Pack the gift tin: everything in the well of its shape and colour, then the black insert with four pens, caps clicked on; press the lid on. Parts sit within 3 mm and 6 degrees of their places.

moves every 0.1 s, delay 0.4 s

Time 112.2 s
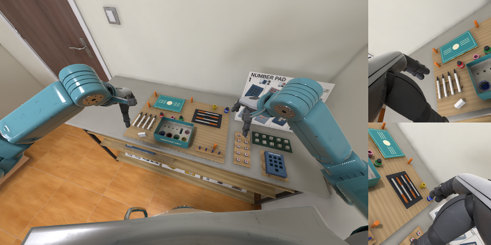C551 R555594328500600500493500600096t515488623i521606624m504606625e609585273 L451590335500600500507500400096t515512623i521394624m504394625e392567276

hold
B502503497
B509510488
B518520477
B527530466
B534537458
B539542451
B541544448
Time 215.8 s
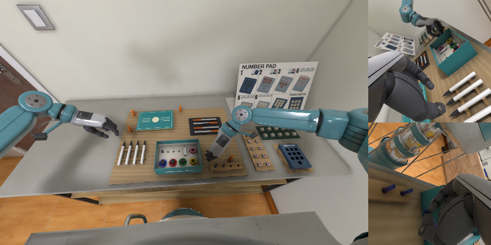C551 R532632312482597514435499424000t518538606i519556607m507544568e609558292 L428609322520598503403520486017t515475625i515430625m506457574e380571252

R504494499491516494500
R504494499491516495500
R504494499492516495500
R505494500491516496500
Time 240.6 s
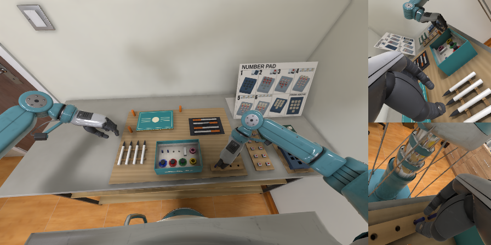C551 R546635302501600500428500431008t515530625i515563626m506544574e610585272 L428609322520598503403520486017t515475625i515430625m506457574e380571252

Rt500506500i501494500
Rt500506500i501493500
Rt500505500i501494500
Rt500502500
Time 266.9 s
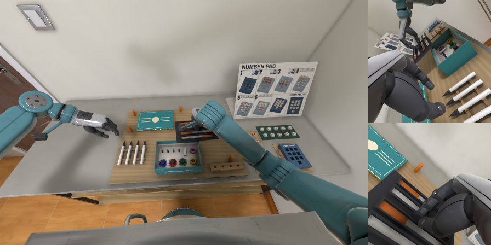C551 R513617333500600500493500600001t515538624i524554625m506555625e572600277 L428609322520598503403520486017t515475625i515430625m506457574e380571252

R478502471500500500500
R485504481
R493503491
R498501497
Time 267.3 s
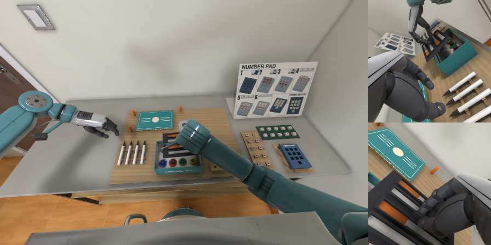C551 R500617316500600500493500600001t515538624i524553625m506555624e563603273 L428609322520598503403520486017t515475625i515430625m506457574e380571252

hold
hold
R500502500501502500500
R500503500502503499500
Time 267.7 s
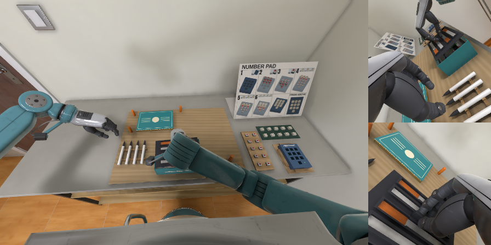C551 R496617311501600500493500600001t515538624i524553625m506555624e560604271 L428609322520598503403520486017t515475625i515430625m506457574e380571252

R500503500503503499500
R499504499503503499500
R500506499502503499500
R500506500
R500504500
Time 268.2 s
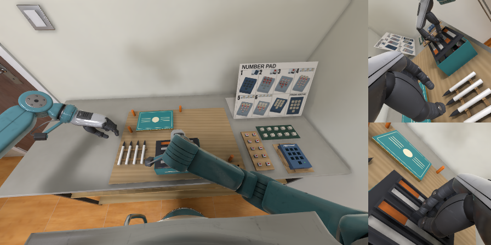C551 R496618311501600503497497600001t515538624i524553625m506555624e560605270 L428609322520598503403520486017t515475625i515430625m506457574e380571252

R500502500t503514495m499493496
hold
hold
hold
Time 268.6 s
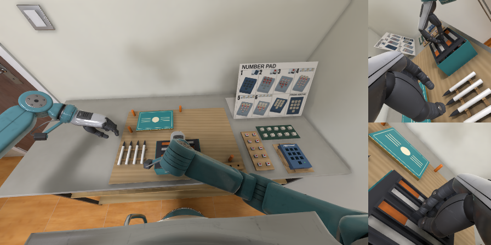C551 R496621311502600505499495600001t515538624i524553625m506555624e560605269 L428609322520598503403520486017t515475625i515430625m506457574e380571252

R501500500
hold
hold
hold
R500499500500499500500
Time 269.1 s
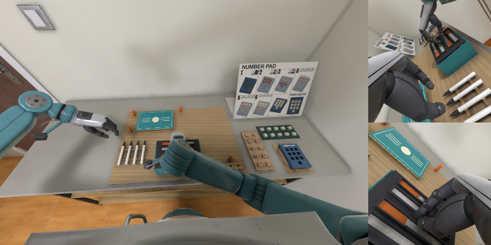C551 R496621311502600505499495600001t515538624i524554625m506554624e560605269 L428609322520598503403520486017t515475625i515430625m506457574e380571252

R500499500499498501500
R500500500499498501500
hold
hold
hold
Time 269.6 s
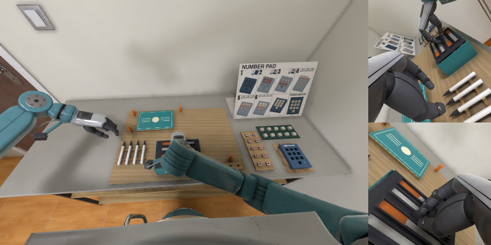C551 R496621311502600504498496600001t515538624i524554625m506554624e560605269 L428609322520598503403520486017t515475625i515430625m506457574e380571252

R500503500
R500506501
R500509500
R500511500
R500513500
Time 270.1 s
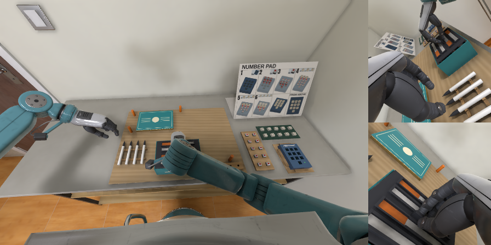C551 R496621311501600504497496600001t515538624i524554625m506554624e561605269 L428609322520598503403520486017t515475625i515430625m506457574e380571252

R500513500
R500508500
hold
hold
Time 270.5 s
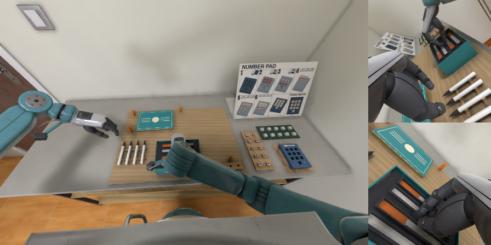C551 R496626311501600504497496600001t515538624i524554625m506554624e562606267 L428609322520598503403520486017t515475625i515430625m506457574e380571252

Rt502511496i498494498m500495498
Rt501504499i499498499m500498499
Rt500499500i500501500m500501500
Rt500499500i500501500m500501500
Rt500498500i500502500m500502500
R500501500t500498500i500502500m500502500
Rt500498500m500502500
Ri500502500m500501500
Ri500503500m500501500
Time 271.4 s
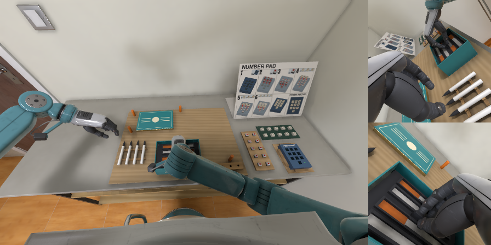C551 R496628311501600504497496600005t515536624i524555626m506556624e563606266 L428609322520598503403520486017t515475625i515430625m506457574e380571252

Rm500501501
hold
Rm500501501
Rm500501500
R500498500 L501500499t500496500i500503500
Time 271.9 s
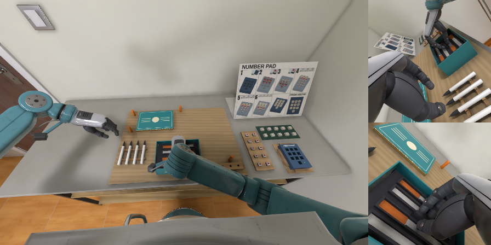C551 R496628311501600504497496600009t515534624i524558625m506558624e563607266 L428609322520598503403520486017t515475625i515430625m506457574e380571252

R500493500 L509500497500501502500t500495500i500505500
R500487500i499500500 L519500495500501503500
R500485500e497496508 L530503492499502505500t500496499i500503499e502501505
R501486500500499500500t500497500i500503500m500503500 L536507489499502506500t500499500i500502500
R508491503500496500500t500492500i500508500m500508500 L536517489499502507500
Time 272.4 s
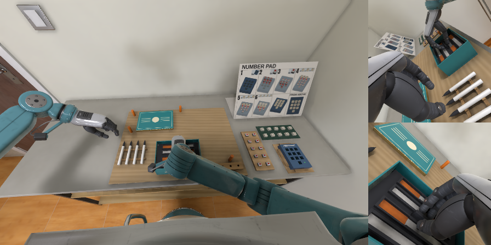C551 R496628311501600504497496600010t515534624i524560626m506560625e562606267 L428609321519598503403519486015t516474625i516431625m506457574e380571252

R518498506500491500500i500507500m500507500 L533527490499502507500
R529501511499486500500 L529532492500503507500
R536501512499483500500 L524531494500503506500
R539500511499481500500 L516526496500502505500
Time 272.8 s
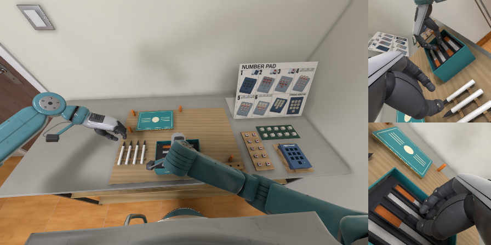C551 R497622311501600504496496600013t515533624i524561626m506561625e563605269 L441612318511599501401511489009t516470624i516435625m506457574e382573254

R540500507499480500500 L510519497
R542500503499480500500e560476494 L505510498500500501500
R542500501499481500500
R542499500499481501500
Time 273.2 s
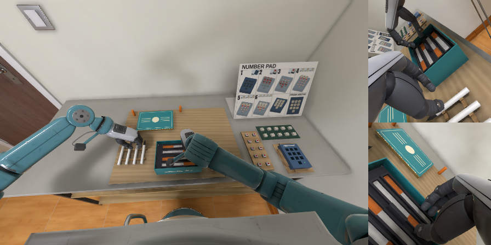C551 R509622315501600503475497597026t515526624i524567626m506567625e583602269 L452625315502600500400502493009t516470625i516436626m506457574e388579258

R542500499499481500500
R541500496499480500500
R540500492498480500500
R539500489498481500500
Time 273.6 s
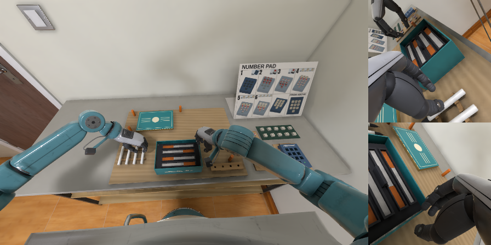C551 R527622317500600502448498585026t515526624i524567626m506567625e607591266 L454628314500600500400500493009t516470625i516436626m506457574e389580258

R536501487499483500500
R529503490500487500500
R520504493499491500500
R510503497499495500500
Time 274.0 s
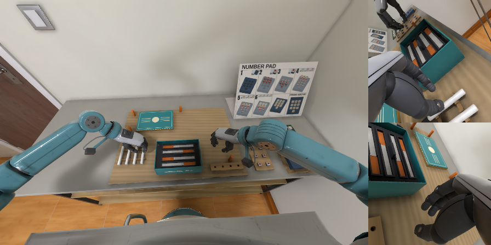C551 R544622314500600501425500566026t515526624i524567626m506567625e626573259 L454628314500600500400500493009t516470625i516436626m506457574e389580258

R503502499
hold
hold
hold
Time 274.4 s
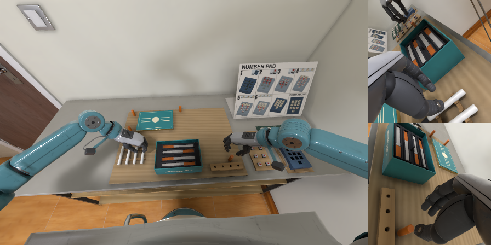C551 R555623311500600500415500552026t515526624i524567626m506567625e632563255 L454628314500600500400500493009t516470625i516436626m506457574e389580258

hold
R500508500 L500508500
R500517500 L500517500
R500520500 L500520500
R500519500 L500519500
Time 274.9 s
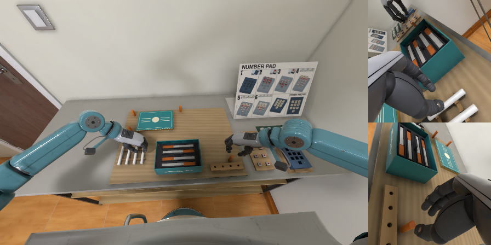C551 R556623311500600500414500552026t515526624i524567626m506567625e632563255 L454628314500600500400500493009t516470625i516436626m506457574e389580258

R500517500 L500517500
R500515500 L500515500
R500509500 L500509500
R500503500
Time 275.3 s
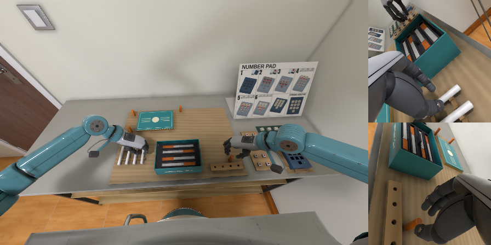C551 R556631311500600500414500552026t515526624i524567626m506567625e630567254 L454636314500600500400500493009t516470625i516436626m506457574e390583257

hold
Rt500503500i500497500m500497500 Lt500497500i500503500
Rt500505500i500494500m500495500 L500500500t500495500i500505500
Rt500505500 Lt499495500i500505500
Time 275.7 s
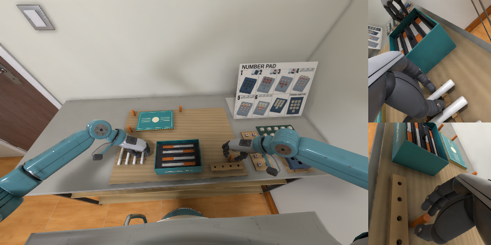C551 R556635311500600500414500552026t515526624i524567626m506567625e629569254 L454640314500600500400500493009t516470625i516436626m506457574e391584257

Rt500504500i500494500m500495500 Lt499495500i500506500
Rt500504500i500494500m500495500 Lt500495500i501506500
Rt500504500i500494500m500495500 Lt500498500i500502500
Rt500504500i500494500m500495500 Lt501495498i501505498m500500499
Rt500499500i500495500m500495500 Lt501491496i501509496m500500497
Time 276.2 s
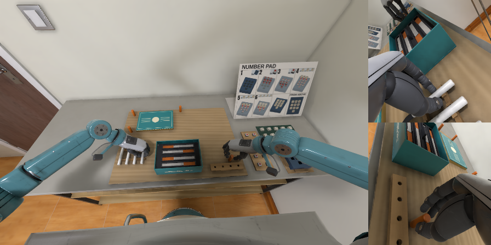C551 R556635311500600500414500552015t515531624i524561626m506562625e629569254 L454640314500600500400500493002t515466625i516441626m506457574e391584256

Rt500501500i500498499m500499500 Lt501488495i502512495
Rt501507498i499497498m500499499 Lm500500497
Rt501513496i499496498m500498498 Li502512496m500500497
Rt501514495i499495498m500496497 Lt501489497m500500497
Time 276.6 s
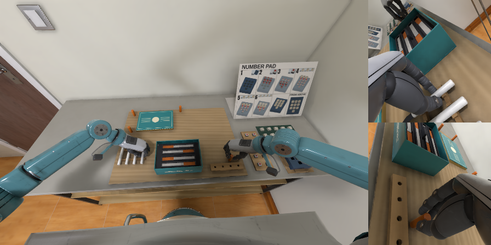C551 R556635311500600500414500552008t515533625i524556626m506557626e629569254 L454640314500600500400500493000t515464624i516442626m506457573e391584256

Rt501512496i499494498m500495497 Lm500500497
Ri498493498
Lm500500497
Rm499494498
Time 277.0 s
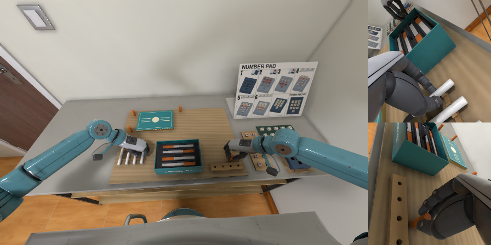C551 R556635311500600500414500552006t515535624i524555626m506557625e629569254 L454640314500600500400500493000t515464624i516443625m506456570e391584256

hold
L500499500m500500497
L500494500
L500489500
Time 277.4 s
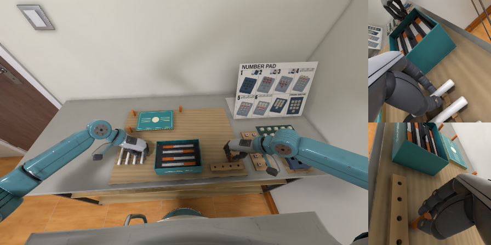C551 R556635311500600500414500552005t515536624i524555626m507557625e629569254 L454640314500600500400500493000t515464624i516443625m506456567e391584256

L500487500m500499498
L500487500
L500482499503500501500
L500475499505500502500
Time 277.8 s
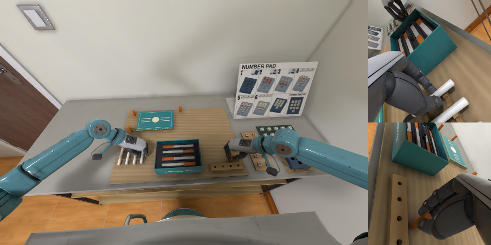C551 R556635311500600500414500552005t515536624i524555626m506557625e629569254 L454638314500600500400500493000t515464624i516443625m506456564e391583257

L500464499508500502500
R500499500 L502457499510500503500
R500494500 L514459498512500504500
R500489500 L528466498513500504500
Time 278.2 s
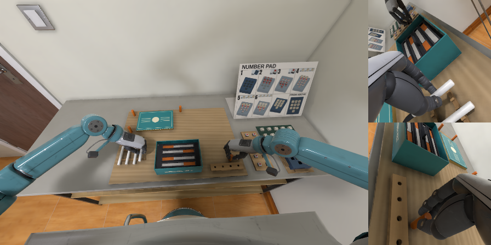C551 R556635311500600500414500552005t515536624i524555626m506557625e629569254 L454630314498600504400499493000t515464624i516443625m507455563e388581256

R500488500 L541481498513500504500
R500487501 L550494499512500503500
R497483505497499500500 L553500499512500503500
R494478510492499501500 L553500499512500503500
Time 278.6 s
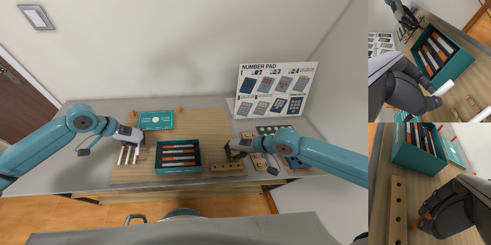C551 R556632311500600500414500552005t515536624i524555626m506557625e630568254 L459613314493598521400494492000t515464624i516443625m507455563e387577259

R491469517488498502500t500510497 L553500499512500503500
R489460520485498503500 L553500499512500503500
R487455522484497503500 L553501499512500504500
R486456523483497503500 L553501499512500504500
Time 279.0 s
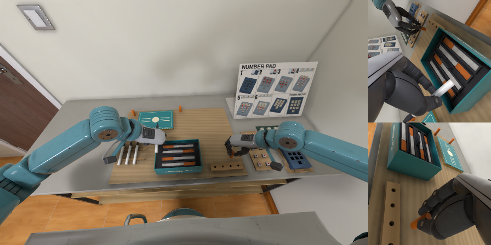C551 R554625313500600495414502551005t515536624i524555626m506557625e629567257 L481611314487592538401490491000t515464624i516443625m507455563e401585268

R484462528483497503500 L553501499512500503500
R481470532483498503500 L552501499512500503500
R477483537483498502500 L552501499512500503500
R475495538484498502500 L551504499512500504500
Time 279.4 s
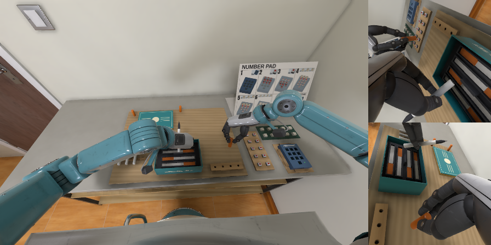C551 R549607321496596472412510546005t515535624i524555626m506557625e621569273 L503611315482583553402486488000t515464624i516443625m507455563e423592276

R479500532488498501500 L543517499513500504500e538498501
R485503522492499500500 L531532499514500504500e524501496
R492510508 L516543499513500504500e511508489
R497516497500500500500 L505547498510501503500e503512486
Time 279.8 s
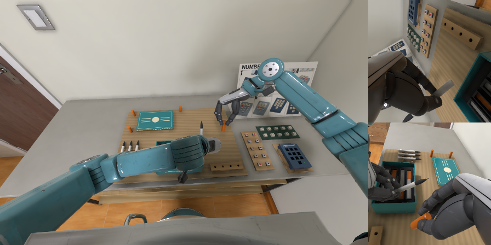C551 R539598335494585448410517539005t515535624i524555626m506557625e602569293 L525612315478572566403483485000t515464624i516443625m507455563e445593279

R500519492 L500541499507501502500e498512487
R500517493 L498530500e498511487
R500510496 L499515500e499507490
L499505500
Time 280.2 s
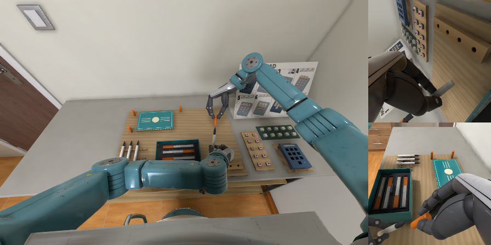C551 R535602339494581442409520537005t515535624i524555626m506557625e593568298 L534627315473557578404480481000t515464624i516443625m507455563e452595275

hold
hold
R501503499499501502500 L500503500
R502505499499503504500 L500505500
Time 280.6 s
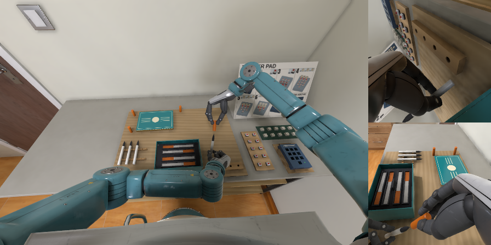C551 R535606337494582443409520537005t515535624i524555626m506557625e594571296 L534634315473554580404480481000t515464624i516443625m507455563e452598271

R502505499499503504500
R502505499499503504500 L500501500
R502506498499503504500
R502506498499503503500
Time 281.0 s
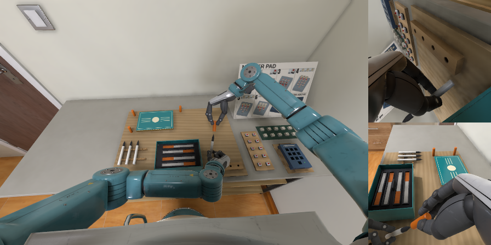C551 R535607337491581442409518538005t515535624i524555626m506557625e595572295 L534636315473555579404480481000t515464624i516443625m507455563e452598271

R501504498 L500500500501500500500
R500501499500500501500
hold
hold
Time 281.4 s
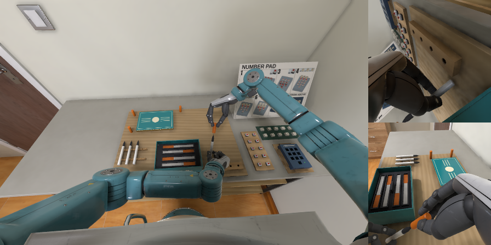C551 R536609336484579441410513542005t515535624i524555626m506557625e597574293 L534636315473555579404480481000t515464624i516443625m507455563e452599271

R499506496
R498511492
R499514490
R499513490501500499500
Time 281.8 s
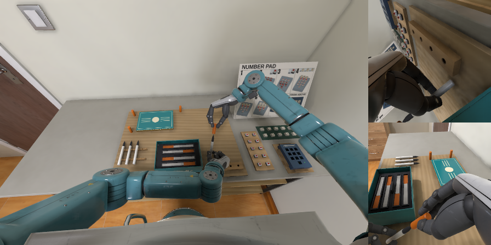C551 R536610336484579441410513542005t515535624i524555626m506557625e597575292 L534636315473554580404480481000t515464624i516443625m507455563e452599271

R499512491
R499509493t500508498i499495498m500496498
R499506496t500503499i500498499m500499499
Rt500499500i500501500m500501500
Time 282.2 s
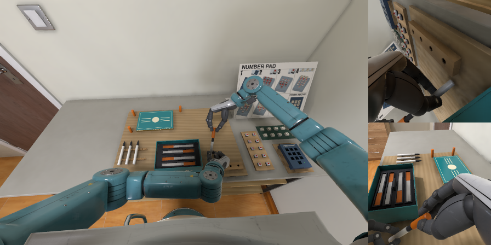C551 R535615332484580442410513542005t515535624i524555626m506557625e599577289 L534636315473554580404480481000t515464624i516443625m507455563e452599271

Rt500499500i500502500m500502500
Rt500498500i499502500m500502500
Rt500498500i500503500m500503500
Rt500495500i500507500m500506500
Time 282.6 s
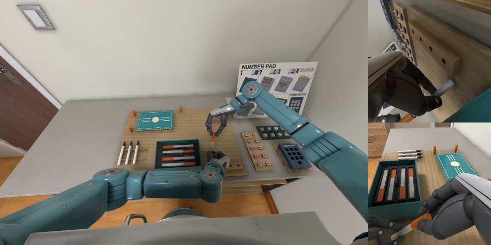C551 R535617330484580442410513542007t515534624i524555626m506557625e599579288 L534636315473554580404480481000t515464624i516443625m507455563e452599271

Ri500508500
Rt500498500i500506500
hold
R500499500
R501495504
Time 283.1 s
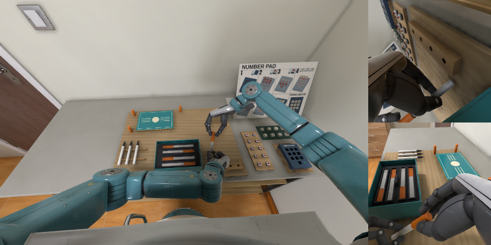C551 R535618330484580442410513542016t515530624i524560626m506562625e599579288 L534636315473554580404480481000t515464624i516443625m507455563e452599271

R501490507
R501489508
R501490507
R501493505
